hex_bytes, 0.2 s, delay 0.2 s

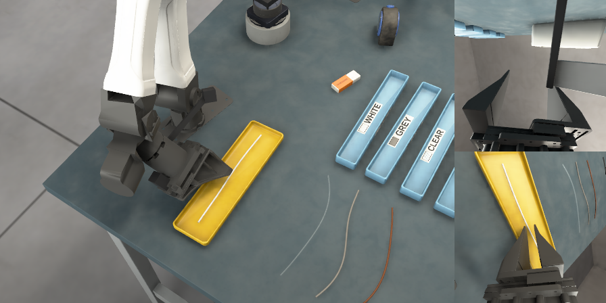R -71 782 505, 62 77 -14, 58 -57 -58, 16. L 450 689 930, 52 24 -82, 85 -16 50, 75. Camera 810, -7 82 57, 100 8 0

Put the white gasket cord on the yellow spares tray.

8688FF63A7FB7F87F9CB4800800800800800800000
